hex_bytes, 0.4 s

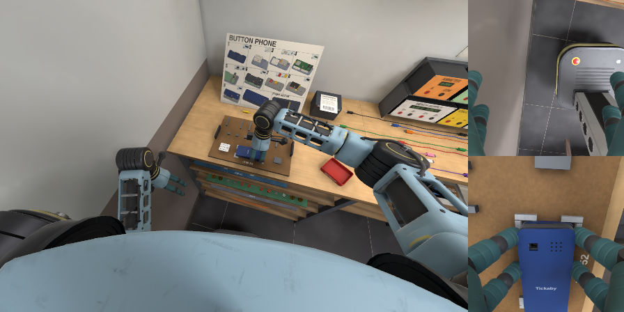R 99 561 339, 0 100 0, -21 0 -98, 43, tips 19 -29 130, 19 30 131, -19 29 131, -19 -30 131. L -263 587 202, 0 100 0, 99 0 -12, 112, tips 19 66 131, 19 -66 131, -19 -66 131, -19 66 131. Base. Camera 1440, 0 86 50, 100 0 0

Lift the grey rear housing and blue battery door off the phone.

7FE80C7DB7FD7F788CC04800800800800800800800800800800800800800800800800800800000800800800800800800800800800800800800800800800
